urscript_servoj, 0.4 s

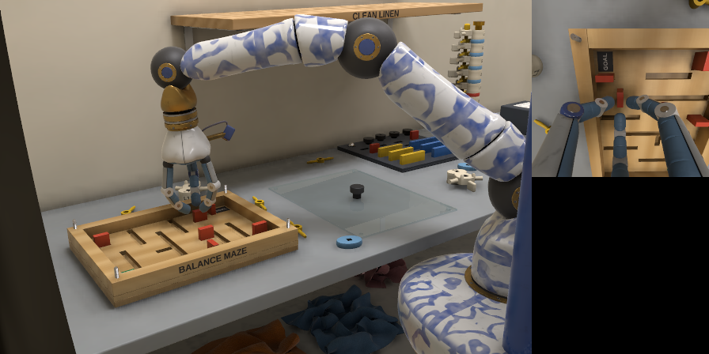R joints -40 43 13 59 -12 83 -99, 461 397 56, -1 -9 -100, -87 49 -4, 20, tips 0 -18 146, 16 9 146, -16 8 146. Torso joints 374. Base. Camera -456 802 433, 81 -50 -32, -53 -85 -3
servoj([-0.6928, 0.7590, 0.2215, 1.0244, -0.2035, 1.4442, -1.7328])
rq_move(218)
set_thumb([0.000, -0.018, 0.146])
set_index([0.016, 0.009, 0.146])
set_middle([-0.016, 0.008, 0.146])
set_torso([0.374])
set_base([0.000, 0.000, 0.0000])

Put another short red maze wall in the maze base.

servoj([-0.6487, 0.5160, 0.1582, 1.3389, -0.1982, 1.2626, -1.5016])
rq_move(197)
set_thumb([0.000, -0.024, 0.146])
set_index([0.021, 0.012, 0.146])
set_middle([-0.021, 0.012, 0.146])
